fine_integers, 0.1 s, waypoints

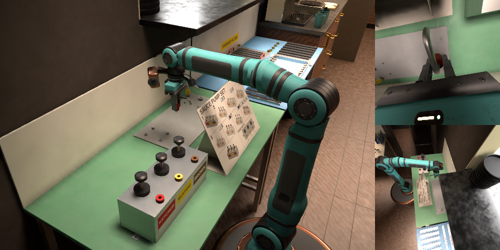R 588 -99 1008, -2 -1 -100, -8 100 -1, 24. Base. Camera -27 892 1666, 41 -73 -54, -86 -51 3
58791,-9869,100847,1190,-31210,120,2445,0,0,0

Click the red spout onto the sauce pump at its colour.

56426,-2841,102544,233,-31377,-26,0,3,15,0
